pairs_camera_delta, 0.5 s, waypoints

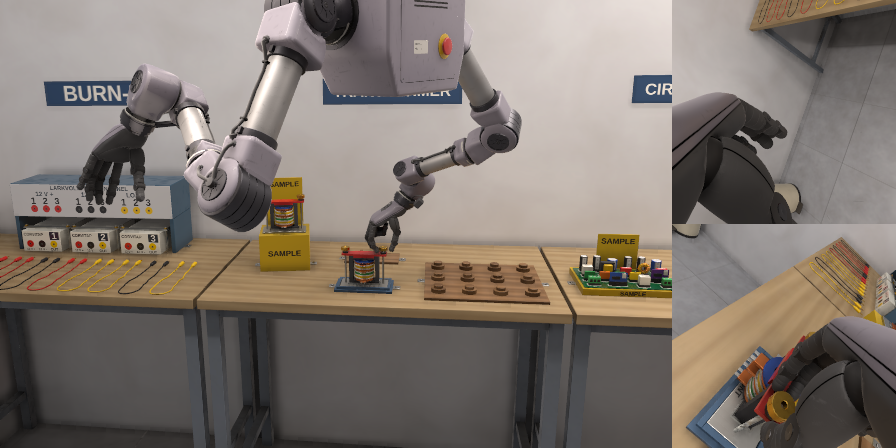R 140 69 1934, 3 96 27, -100 3 1, 28, tips 15 25 124, 22 68 125, 5 68 126, -11 40 66, -27 38 59. L -413 -52 1275, -3 100 -7, 79 -2 -61, 96, tips 15 12 123, 26 -105 124, 5 -106 125, -16 -106 122, -40 -102 103. Base. Camera 686, -2 -97 -26

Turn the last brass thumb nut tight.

R: position x=-1 y=-1 z=+0 rotation rx=-2.2 ry=-61.7 rz=-16.5 grip=-1 thumb thumb_x=+0 thumb_y=+0 thumb_z=+0 index index_x=+0 index_y=-1 index_z=+0 middle middle_x=+0 middle_y=+0 middle_z=+0 ring ring_x=+0 ring_y=+0 ring_z=+0 little little_x=+0 little_y=+0 little_z=-1 | L: position x=+0 y=+0 z=+0 | base forward=+0 left=+0 turn_left=+0.0
